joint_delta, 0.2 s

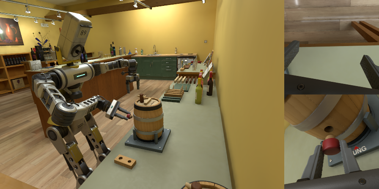R joints 71 27 -106 127 -2 -84 -49, 428 -8 134, 85 26 -46, -1 -86 -50, 30. L joints 95 79 -88 127 95 -95 33, 330 311 202, 0 0 -100, 26 97 0, 110. Torso joints 423. Base. Camera 856 -791 554, -36 88 -31, 93 37 -5

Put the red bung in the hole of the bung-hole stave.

R508506508475512533494490 B500500500
